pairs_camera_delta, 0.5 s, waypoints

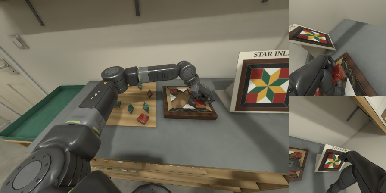R 410 -165 225, 8 75 66, 58 -57 58, 96, tips 15 -12 123, 21 106 124, 4 106 125, -13 107 122, -28 104 102. L 293 43 522, 8 75 66, -99 -1 14, 27, tips 17 -18 107, 16 -77 108, 6 -45 62, -10 -42 56, -22 -42 51. Base. Head 36 35. Camera 1289, -8 -74 -66

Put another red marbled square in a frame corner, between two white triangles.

R: position x=+0 y=+0 z=+0 rotation rx=-0.1 ry=+0.0 rz=+0.0 thumb thumb_x=+0 thumb_y=+0 thumb_z=+0 | L: position x=+3 y=+9 z=+5 grip=-15 thumb thumb_x=+0 thumb_y=-9 thumb_z=-2 index index_x=+1 index_y=+10 index_z=-3 middle middle_x=+0 middle_y=+0 middle_z=+0 ring ring_x=+0 ring_y=+0 ring_z=+0 little little_x=+1 little_y=+1 little_z=+0 | base forward=+0 left=+0 turn_left=+0.0
